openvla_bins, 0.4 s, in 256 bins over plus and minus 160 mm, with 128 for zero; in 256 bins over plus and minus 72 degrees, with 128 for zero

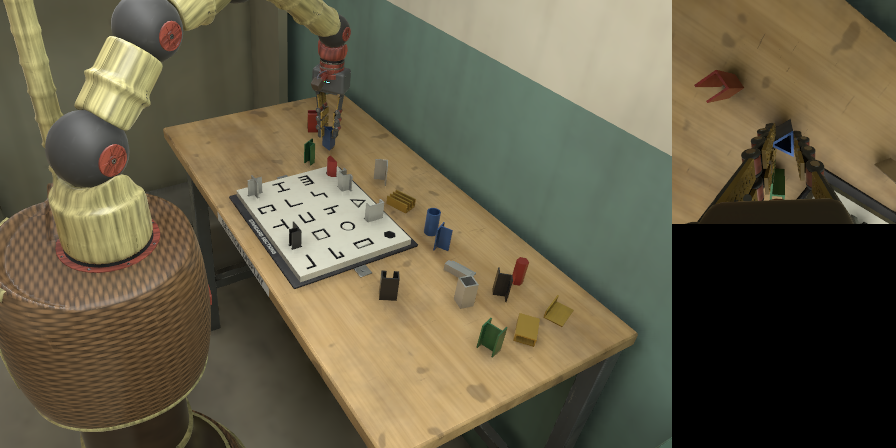R -19 -262 1671, -5 79 61, 91 29 -30, 23. Base. Camera 876, 4 -79 -61

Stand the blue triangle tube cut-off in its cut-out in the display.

129 105 110 128 128 128 1 128 128 128
